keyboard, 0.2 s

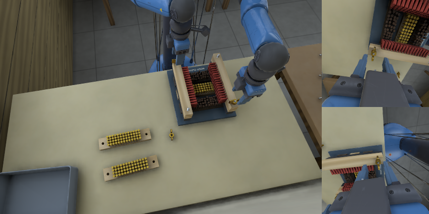R 59 626 483, 0 100 -1, -22 1 97, 46. L 281 627 309, 0 100 1, -18 -1 98, 46. Base. Camera 789, -1 92 39, 100 1 0

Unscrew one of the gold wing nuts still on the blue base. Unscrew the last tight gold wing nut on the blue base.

R> f3 w7 e2 L> a4 f2 s6 e1
